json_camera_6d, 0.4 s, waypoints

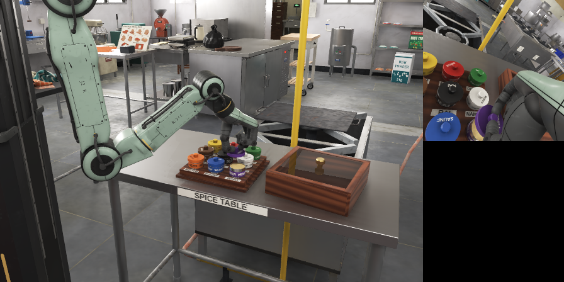R 82 34 1164, -1 93 36, 83 -20 52, 4, tips 22 38 128, 24 69 131, 8 52 85, -13 49 76. Base. Camera 558, 0 -93 -36
{"arm": {"position": [0.082, 0.034, 1.164], "rotation": [-0.558, -0.305, 0.772, 0.830, -0.199, 0.521], "gripper": 0.004, "thumb": [0.022, 0.038, 0.128], "index": [0.024, 0.069, 0.131], "middle": [0.008, 0.052, 0.085], "ring": [-0.013, 0.049, 0.076]}, "base": [0.000, 0.000, 0.000]}

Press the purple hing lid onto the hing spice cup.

{"arm": {"position": [0.088, 0.054, 1.167], "rotation": [-0.555, -0.297, 0.777, 0.832, -0.202, 0.517], "gripper": 0.001, "thumb": [0.022, 0.040, 0.128], "index": [0.025, 0.067, 0.130], "middle": [0.008, 0.052, 0.085], "ring": [-0.013, 0.049, 0.076]}, "base": [0.000, 0.000, 0.000]}
